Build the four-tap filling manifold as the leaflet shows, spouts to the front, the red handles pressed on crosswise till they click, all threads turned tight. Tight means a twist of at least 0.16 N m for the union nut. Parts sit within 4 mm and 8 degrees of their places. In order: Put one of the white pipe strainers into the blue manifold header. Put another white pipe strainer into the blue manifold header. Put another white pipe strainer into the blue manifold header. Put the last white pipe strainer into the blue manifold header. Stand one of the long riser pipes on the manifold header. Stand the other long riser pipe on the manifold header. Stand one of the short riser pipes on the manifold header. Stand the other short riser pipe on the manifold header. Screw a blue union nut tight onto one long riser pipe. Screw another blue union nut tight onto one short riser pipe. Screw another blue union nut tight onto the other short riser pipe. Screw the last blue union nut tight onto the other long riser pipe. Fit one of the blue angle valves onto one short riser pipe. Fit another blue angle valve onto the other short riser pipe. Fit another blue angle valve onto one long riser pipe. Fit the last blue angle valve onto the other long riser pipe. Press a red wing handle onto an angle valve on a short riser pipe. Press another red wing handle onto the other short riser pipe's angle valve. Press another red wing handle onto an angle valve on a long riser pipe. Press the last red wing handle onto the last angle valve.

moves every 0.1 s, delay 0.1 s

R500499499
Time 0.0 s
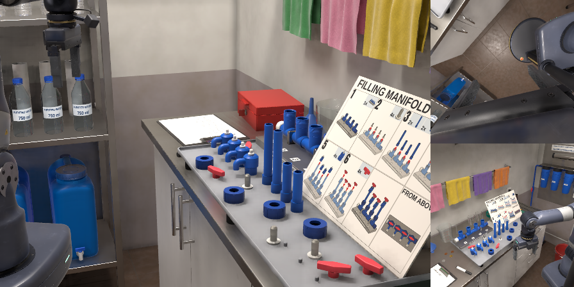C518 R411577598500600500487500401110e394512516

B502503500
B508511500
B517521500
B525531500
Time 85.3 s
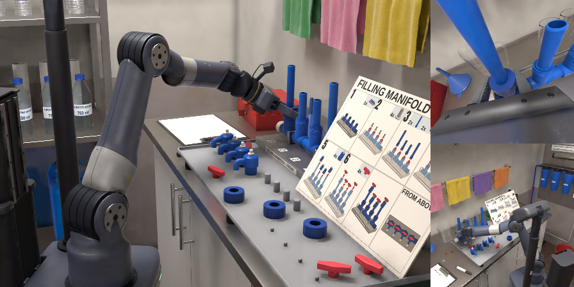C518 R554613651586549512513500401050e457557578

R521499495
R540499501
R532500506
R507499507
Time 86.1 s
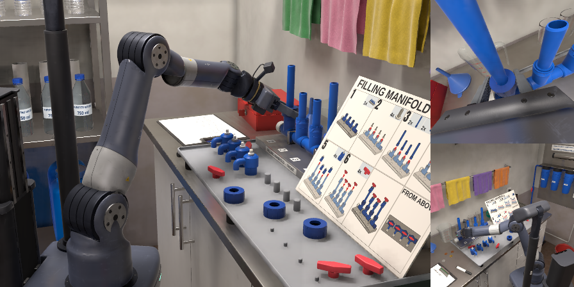C518 R554613651586549512513500401051e457557578

R522499494
R540500501
R531500506
R507499508
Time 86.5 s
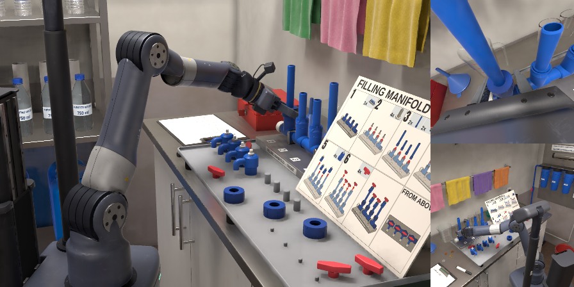C518 R563613651586549512514500401051e463560581

R478498503
R460499496
R468499491
R492499489
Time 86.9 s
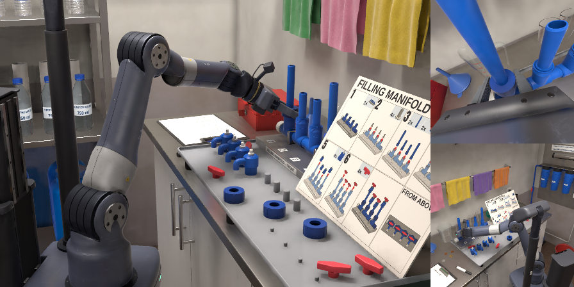C518 R554613651586549512513500401050e457557578

R522500494
R540500502
R532500506
R507499507
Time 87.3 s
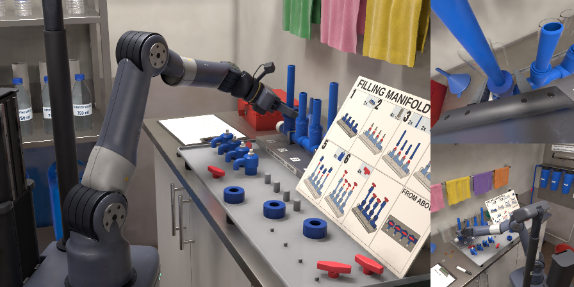C518 R563613651586549512514500401051e463560581

R478498503
R460499496
R469499491
R492499489
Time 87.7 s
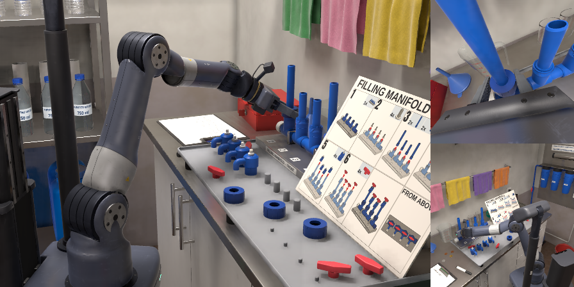C518 R554613651586549512513500401050e457557578

R522499495
R540500501
R532500506
R507499507
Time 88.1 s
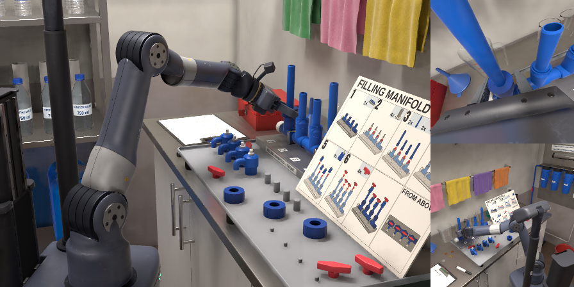C518 R563613651586549512514500401051e463560581

R478498503
R460499496
R468499491
R492499489
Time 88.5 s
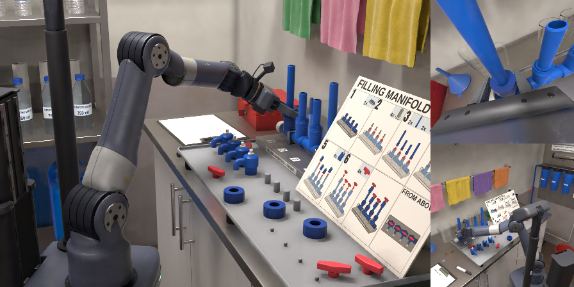C518 R554613651586549512513500401050e457557578

R522500494
R540500502
R532500506
R510500508
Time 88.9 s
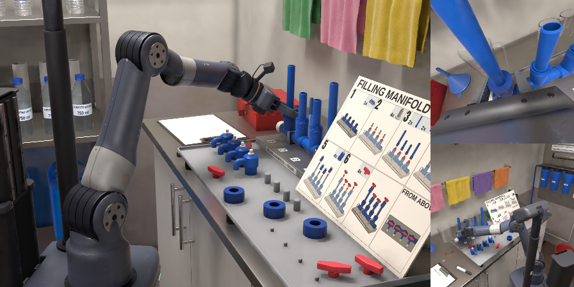C518 R563613651586549512513500401051e463560581

R485498504
R473499498500498500500
R477498496500493500500
R490499496500489500500
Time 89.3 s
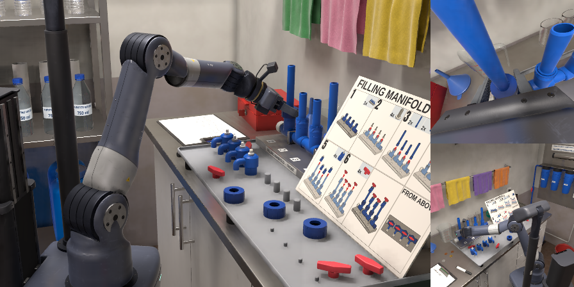C518 R558613652586549514516500401051e459557578

R497499496500492500500
hold
R500499499500499500500
hold
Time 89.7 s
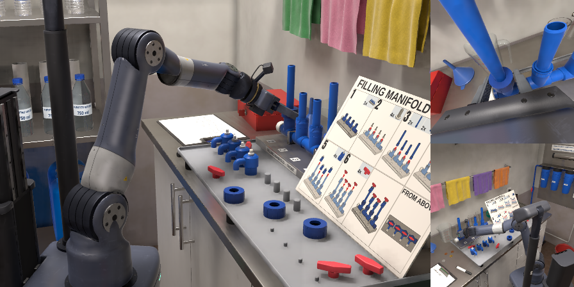C518 R556613651584549522525500403050e458556575

hold
R499499499500500500460
R499499499500500500460
R500500498500500500460
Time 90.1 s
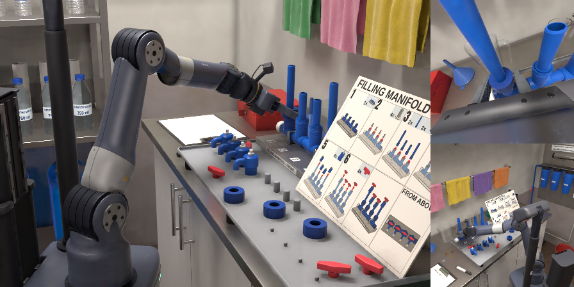C518 R556613651584549522526500403046e458556575

R500500498500500500490
R500500498500502500490
R500499498500508500490
R500499497500515500500
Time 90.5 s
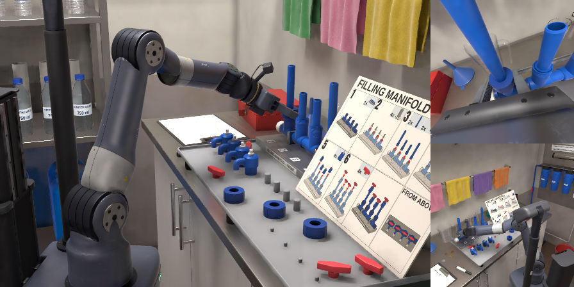C518 R556613651585549519522500402045e458556576

R501499497500519500500
R500499497500519500500
R499499497500515499500
hold
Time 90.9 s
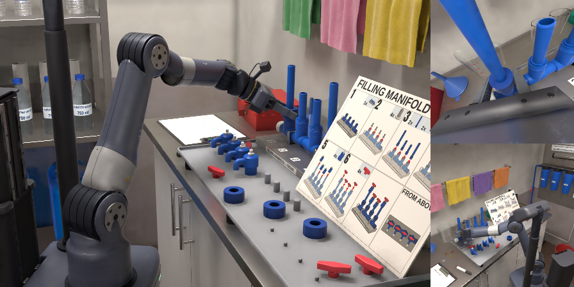C518 R557613650587549501501500400046e460560583

hold
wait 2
R499499498500503500517
hold
hold
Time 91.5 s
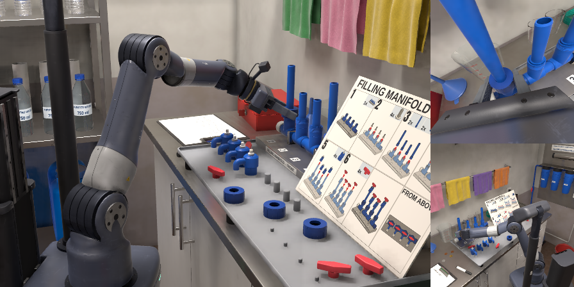C518 R557613650587549499499500400051e460560583

R500500499
hold
hold
R491494499500499500500
